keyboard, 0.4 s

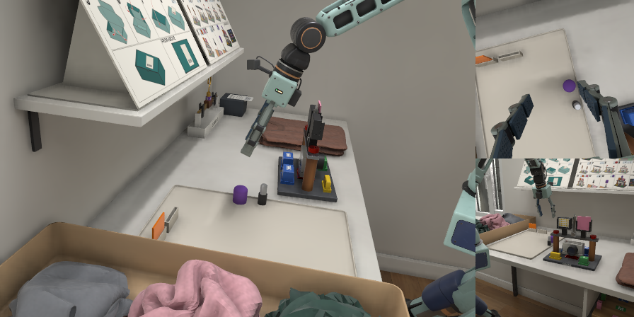R 61 337 926, -35 94 5, 14 -1 99, 81. Base. Camera 530, 3 38 92, 100 -9 0

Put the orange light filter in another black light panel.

> a62 f30 s71 e1
